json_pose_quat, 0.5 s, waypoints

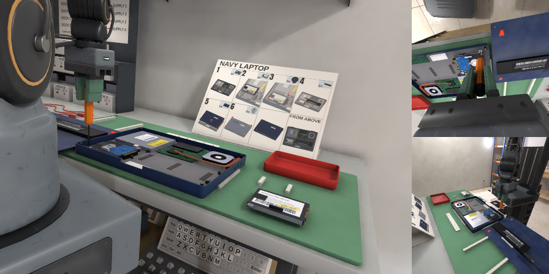R 326 268 150, 0 1 -100, -21 98 1, 18. Base. Camera -6 -317 257, 78 57 -27, 62 -78 12
{"arm": {"position": [0.326, 0.268, 0.150], "rotation": [0.001, 0.107, -0.994, -0.005], "gripper": 0.018}, "base": [0.000, 0.000, 0.000]}

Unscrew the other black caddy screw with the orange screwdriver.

{"arm": {"position": [0.326, 0.269, 0.148], "rotation": [0.001, 0.656, -0.755, 0.000], "gripper": 0.009}}
